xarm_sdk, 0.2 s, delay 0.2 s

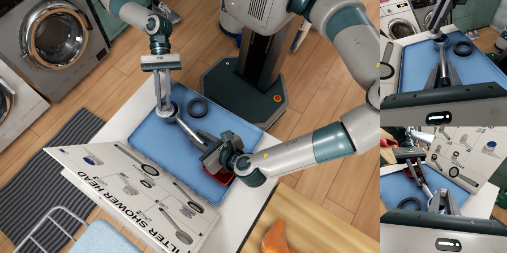R 617 54 85, 60 65 -46, 74 -68 1, 18. L 609 191 26, -6 -82 -58, -100 7 0, 26. Base. Camera 836 433 806, -28 -33 -90, -70 71 -4
right.set_servo_cartesian([617.2, 53.6, 85.4, 179.3, -62.6, 48.0])
right.set_gripper_position(120)
left.set_servo_cartesian([608.6, 190.7, 26.5, 179.8, -54.8, -94.0])
left.set_gripper_position(172)
base.move(0.0, 0.0, 0.0)

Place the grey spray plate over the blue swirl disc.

right.set_servo_cartesian([595.7, 52.9, 78.7, 179.4, -64.3, 47.8])
right.set_gripper_position(3)
left.set_servo_cartesian([608.8, 190.9, 26.4, 179.8, -54.9, -94.0])
left.set_gripper_position(1)
